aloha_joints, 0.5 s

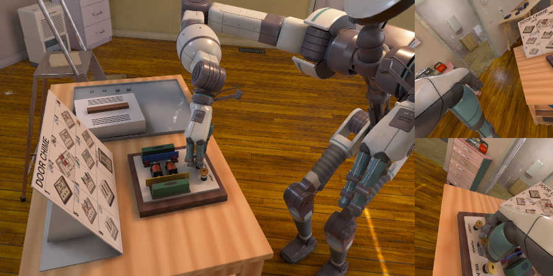R joints 135 65 -107 128 66 -51 41, 644 -183 64, -1 0 -100, 86 52 -1, 13, tips 21 41 153, 34 75 153, 9 74 154. L joints 129 70 -67 129 76 -93 61, 617 291 295, 0 0 -100, -100 -9 0, 119, tips 22 14 152, 30 -130 154, 6 -130 154. Torso joints 316. Base. Camera 1180 470 732, -54 -62 -57, -78 63 5
[2.260, 1.230, -1.164, 2.256, 1.325, -1.630, 1.059, 1.00, 0.022, 0.014, 0.152, 0.030, -0.130, 0.154, 0.006, -0.130, 0.154, 2.361, 1.131, -1.872, 2.231, 1.150, -0.897, 0.718, 0.11, 0.021, 0.041, 0.153, 0.034, 0.075, 0.153, 0.009, 0.074, 0.154, 0.316, 0.000, 0.000, 0.000]

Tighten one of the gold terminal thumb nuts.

[2.251, 1.228, -1.152, 2.255, 1.324, -1.635, 1.057, 1.00, 0.022, 0.014, 0.152, 0.030, -0.130, 0.154, 0.006, -0.130, 0.154, 2.325, 0.950, -1.832, 2.304, 0.902, -1.497, 1.730, 0.00, 0.024, 0.060, 0.146, 0.033, 0.068, 0.152, 0.008, 0.065, 0.150, 0.315, 0.000, 0.000, 0.000]
